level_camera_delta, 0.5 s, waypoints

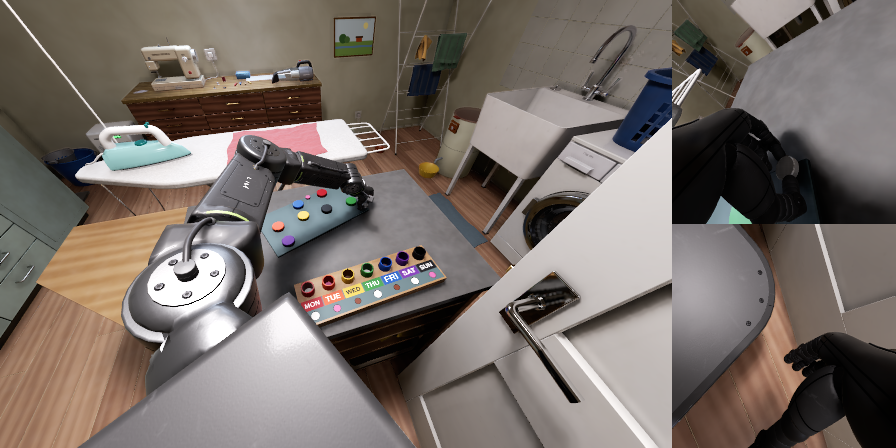R 167 1007 -282, -31 87 -39, 67 49 57, 81, tips 13 -10 103, 18 89 104, 3 90 105, -11 90 102, -24 88 86. L 108 571 626, 1 100 0, -60 1 -80, 9, tips 15 -23 90, 15 -54 91, 5 -36 58, -9 -34 52, -18 -33 47. Base. Head 48 47. Camera 1362, 0 73 68, 100 0 0

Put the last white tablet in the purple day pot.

R500500500t500500500i500500500r500500500 L521445435500522501496t500498499i500503499m500499497r500500498l500499497 B500500500
